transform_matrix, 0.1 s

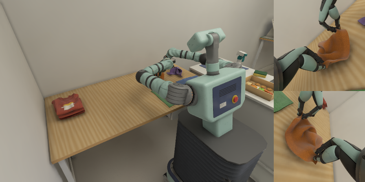R 720 -104 843, 14 -3 -99, 34 94 2, 0, tips 13 32 105, 18 44 105, 3 41 107. L 612 2 844, 5 1 -100, -97 -24 -5, 0, tips 14 -33 105, 18 -46 106, 3 -45 105. Base. Camera -394 737 1523, 74 -39 -55, -48 -87 -4
right matrix: -0.930 0.337 0.143 0.720 0.336 0.941 -0.033 -0.104 -0.146 0.017 -0.989 0.843; gripper: 0.000; thumb: 0.013 0.032 0.105; index: 0.018 0.044 0.105; middle: 0.003 0.041 0.107
left matrix: 0.243 -0.969 0.049 0.612 -0.970 -0.243 0.013 0.002 -0.001 -0.051 -0.999 0.844; gripper: 0.000; thumb: 0.014 -0.033 0.105; index: 0.018 -0.046 0.106; middle: 0.003 -0.045 0.105
base: 0.000 0.000 0.000

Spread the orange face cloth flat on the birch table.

right matrix: -0.914 0.391 0.110 0.719 0.395 0.919 0.010 -0.105 -0.097 0.053 -0.994 0.860; thumb: 0.018 0.068 0.084; index: 0.016 0.023 0.093; middle: 0.005 0.026 0.097
left matrix: 0.197 -0.977 0.077 0.617 -0.980 -0.196 0.017 0.009 -0.002 -0.078 -0.997 0.858; thumb: 0.018 -0.070 0.084; index: 0.016 -0.021 0.092; middle: 0.004 -0.034 0.098
